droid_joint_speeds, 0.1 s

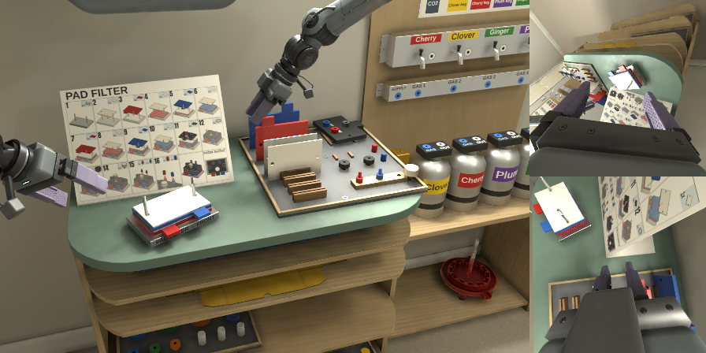R joints 39 67 -89 114 -31 -2 14, 289 -188 185, 2 60 -80, 97 19 16, 30. L joints -51 63 -90 117 57 11 30, -138 175 243, 41 -54 -73, 35 84 -43, 94. Torso joints 738. Base. Camera -954 -77 735, 85 -9 -51, -12 -99 -1

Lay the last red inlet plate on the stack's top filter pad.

[0.30, -0.31, 0.11, -0.76, -0.62, 0.45, 0.11, 0.69, 0.00, 0.00, 0.00, 0.00, 0.00, 0.00, 0.00, 0.00, 0.000, 0.000, 0.000, 0.00]
